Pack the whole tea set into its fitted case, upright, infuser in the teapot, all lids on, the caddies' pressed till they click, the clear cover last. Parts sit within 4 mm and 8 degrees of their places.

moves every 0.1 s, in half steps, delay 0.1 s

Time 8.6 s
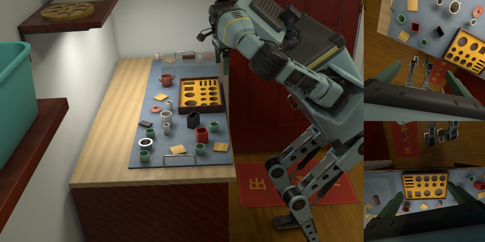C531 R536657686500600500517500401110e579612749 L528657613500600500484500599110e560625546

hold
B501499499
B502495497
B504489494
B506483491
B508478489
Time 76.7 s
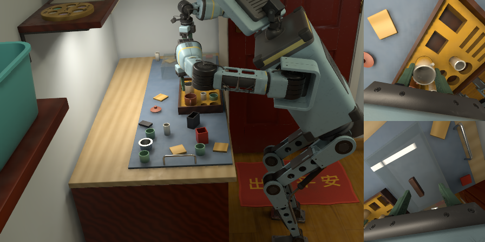C531 R495695775501600501535498594071e568655789 L494714685500600500595499531049e510662608

L500510500
L500512500
L500512500
L500512500
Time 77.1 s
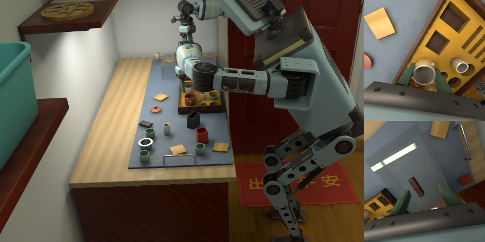C531 R495695775501600501535498594071e568655789 L494716685500600500595500531049e510663608

hold
hold
L500504500500500500510
L500504500500500500509
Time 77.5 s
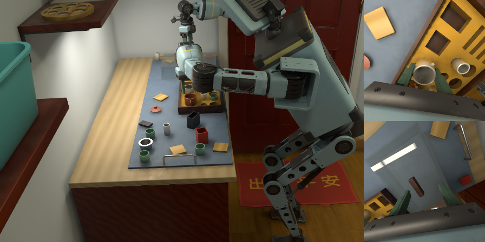C531 R495695775501600501535498594071e568655789 L494717685500600500595500531049e510664608

hold
hold
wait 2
L500484500
L500466500
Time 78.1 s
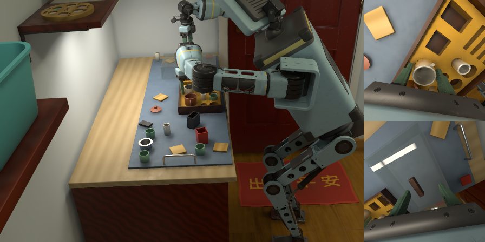C531 R495695775501600501535498594071e568655789 L494717685500600500595500531058e510664608

L500442496
Re500500500 L496424489e506456494
L486418462
L477430430
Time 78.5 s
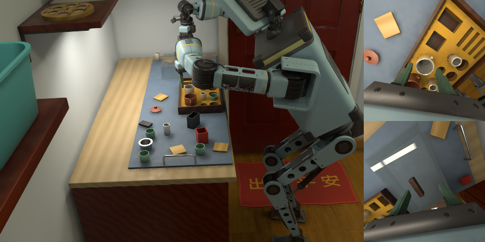C531 R495695775501600501535498594071e568655789 L494706684500600500595500531058e511658608

L468460406
L462492393e500500410
L462510388499498498500e504510406
L462514388e510514407
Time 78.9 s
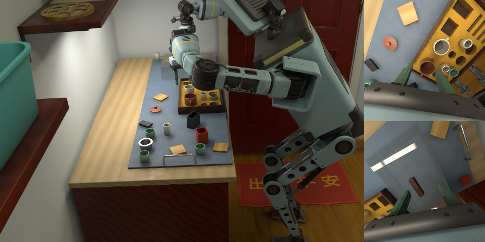C531 R495695775501600501535499594071e568655789 L488697668500600500595500531058e511655592

L462518388e514514414
L462518388500498500500e519514416
L462516388e522516421
L462514388e524514429
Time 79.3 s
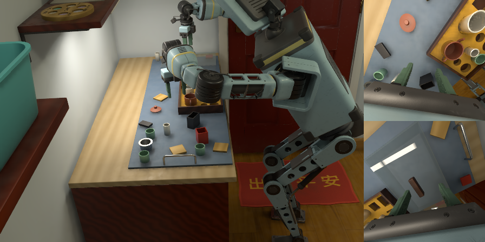C531 R495695775501600501535498594071e568655789 L479700641500600500595500532058e514658572

L460518389e525514435
L463522394498498501500e525514442
L471528415
L479532438
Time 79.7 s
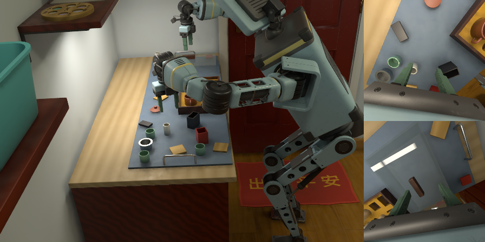C531 R495695775501600501535499594071e568655789 L471703620500600500594500533058e520661558

L488528466
L494520485
L500512496
hold
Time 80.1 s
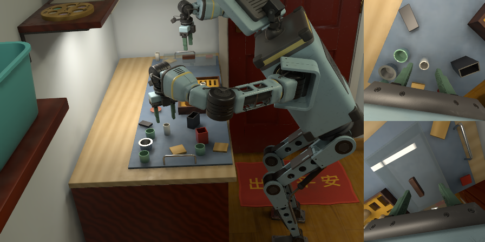C531 R495695775501600501535498594071e568655789 L467710608500600500594500533058e522664553

hold
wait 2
L499512503500500500493
L499526503
L500536500
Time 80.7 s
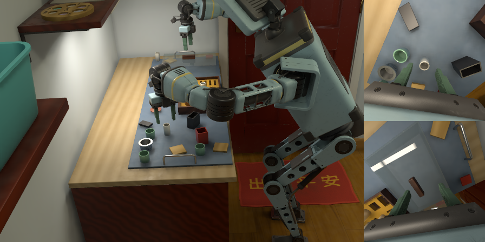C531 R495695775501600501535498594071e568655789 L468711608500600500594500533056e522665553

L500536500
L500528500
L500518500
L500508500
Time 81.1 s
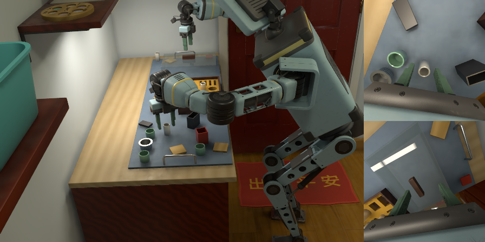C531 R495695775501600501535498594071e568655789 L468718608500600500594500533051e522668553

hold
hold
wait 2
L500500500500500500460
L500500500500500500460
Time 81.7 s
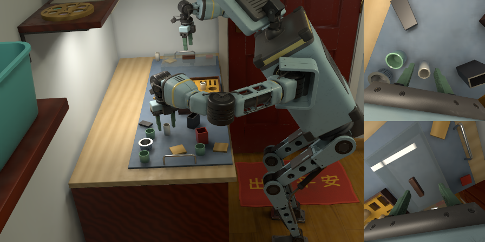C531 R495695775501600501535498594071e568655789 L468719608500600500594500533051e522669553

L500500500500500500460
L500500500500500500472
hold
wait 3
L500486500
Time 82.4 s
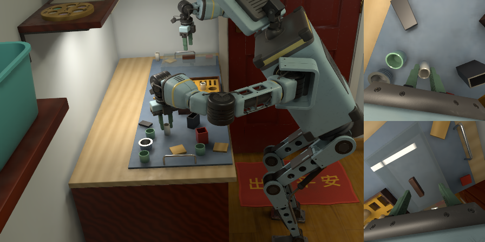C531 R495695775501600501535498594071e568655789 L468719608500600500594500533027e522669553

L502470503
L512448514e501472502
L525436527e498466508
L548438556e493468516
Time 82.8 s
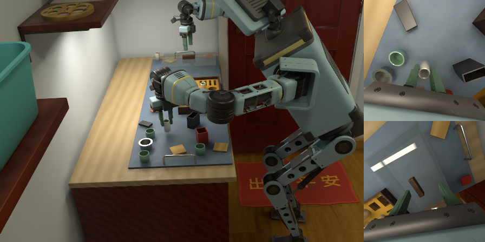C531 R495695775501600501535498594071e568655789 L469713609500600500594500533027e522666553

L568452581e490472524
L581472595
L584486600
L584492600
